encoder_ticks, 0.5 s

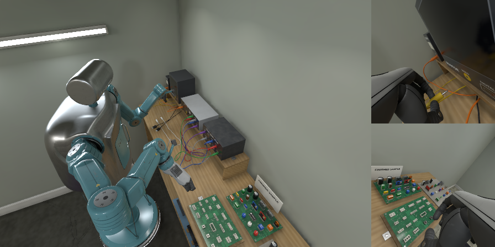R joints 121 63 -116 137 59 -94 132, 436 -300 1022, 17 12 -98, 58 -82 0, 11, tips 17 28 106, 18 66 108, 7 43 74. L joints 19 20 20 119 -30 -115 67, 383 533 943, 18 17 -97, 23 -96 -13, 0, tips 18 -37 106, 19 -56 108, 6 -45 63. Torso joints 305. Base. Camera 397 -780 1743, 8 78 -62, 99 -14 -4
3429,2764,732,3611,2715,973,3555,11,17,28,106,18,66,108,7,43,74,2261,2277,2270,3406,1702,744,2806,0,18,-37,106,19,-56,108,6,-45,63,305,0,0,2048

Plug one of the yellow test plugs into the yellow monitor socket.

3428,2764,732,3611,2714,975,3556,12,17,28,106,18,66,108,7,43,73,2342,2223,2283,3314,1620,804,2778,0,20,-45,102,21,-47,102,7,-45,62,306,0,0,2048
